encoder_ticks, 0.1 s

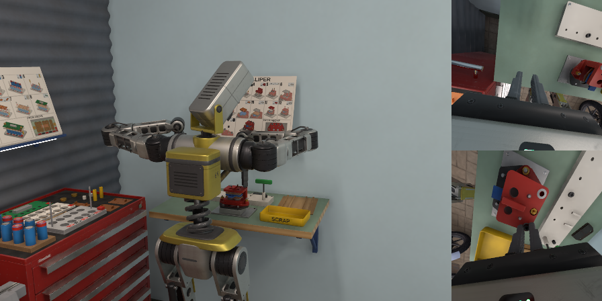R joints 94 20 -93 108 -87 87 140, 366 -19 124, 0 0 -100, 79 61 0, 12. L joints 108 78 -93 141 -83 93 -115, 300 262 181, 14 1 -99, 4 -100 0, 19. Torso joints 473. Base. Camera -1371 -723 651, 89 41 -20, 41 -91 -1
3117,2276,989,3277,1059,3042,3643,12,3279,2935,992,3652,1103,3108,745,19,473,0,0,2048

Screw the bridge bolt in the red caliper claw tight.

3117,2275,990,3275,1059,3042,3645,27,3279,2935,992,3652,1103,3108,745,19,473,0,0,2048
